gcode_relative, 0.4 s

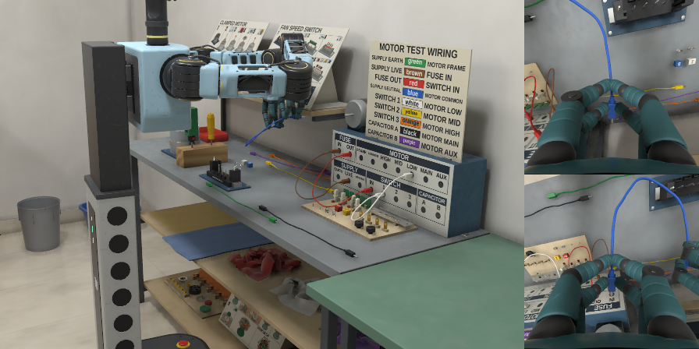R 467 -35 1076, 0 0 -100, 7 100 0, 0, tips 18 -4 129, 19 5 130, -19 11 131, -19 -11 131. L 477 115 1017, -1 0 -100, 7 100 0, 0, tips 18 3 131, 19 -6 132, -19 -10 131, -19 11 131. Base. Camera -421 -1791 1437, 39 88 -27, 91 -41 1

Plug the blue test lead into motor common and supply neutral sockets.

T1 G91 G1 X-0.1 Y-0.2 Z0.0
M100 (base) 3.5 -18.9 0.5
